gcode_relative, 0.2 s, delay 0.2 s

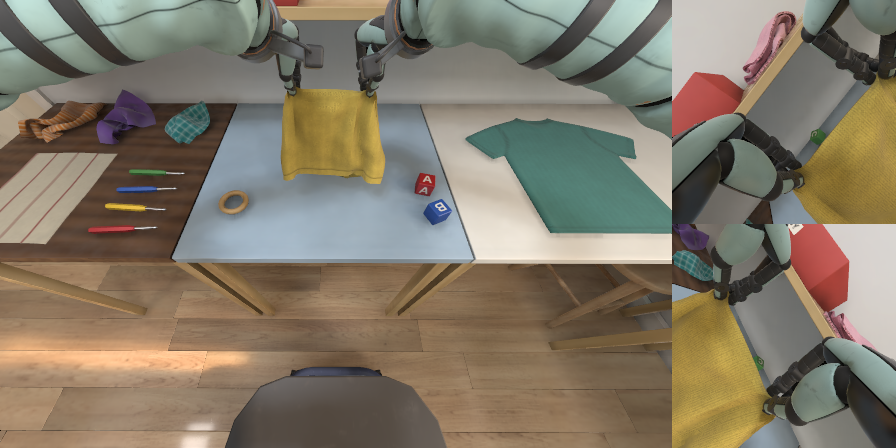R 621 -51 261, 28 0 -96, 87 42 26, 0, tips 13 29 105, 18 42 105, 2 39 105. L 622 71 262, 28 0 -96, -95 14 -28, 0, tips 13 -31 104, 18 -42 106, 4 -40 105. Base. Head 0 40. Camera 230 0 449, 54 0 -84, 0 -100 0

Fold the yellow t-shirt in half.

T1 G91 G1 X14.9 Y0.7 Z-6.7 A0.3 B-0.5 C-0.1 S0.0
T2 G91 G1 X14.8 Y0.5 Z-7.8 A0.1 B-0.6 C0.0 S0.0
